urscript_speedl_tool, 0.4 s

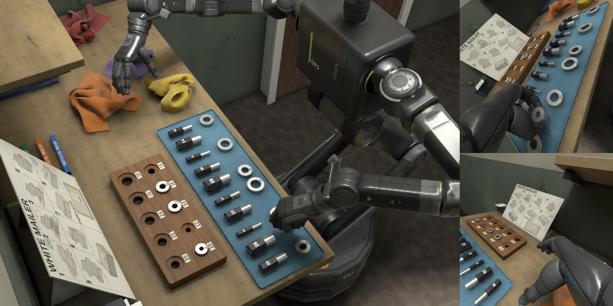R -222 1058 1158, 25 89 -38, -63 -15 -76, 96, tips 15 -12 123, 21 106 124, 4 106 125, -13 107 122, -28 104 102. L 189 1180 768, -2 100 0, 100 2 -9, 26, tips 15 -25 124, 24 -66 125, 7 -67 125, -10 -40 62, -21 -40 56. Base. Camera 1227, 2 76 65, 100 -3 0

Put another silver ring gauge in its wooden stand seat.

speedl(in_tool([0.000, 0.001, 0.000, 0.00, 0.00, 0.00]), a=5) # right
rq_move(0) # right
set_thumb([0.000, 0.000, 0.000]) # right
set_index([0.000, 0.000, 0.000]) # right
set_middle([0.000, 0.000, 0.000]) # right
set_ring([0.000, 0.000, 0.000]) # right
set_little([0.000, 0.000, 0.000]) # right
speedl(in_tool([-0.027, -0.211, -0.062, 0.00, 0.00, 0.00]), a=5) # left
rq_move(228) # left
set_thumb([0.003, -0.024, -0.013]) # left
set_index([0.000, 0.009, -0.006]) # left
set_middle([-0.002, 0.011, -0.003]) # left
set_ring([0.000, -0.001, -0.007]) # left
set_little([-0.001, 0.000, -0.004]) # left
set_base([0.000, 0.000, 0.000])
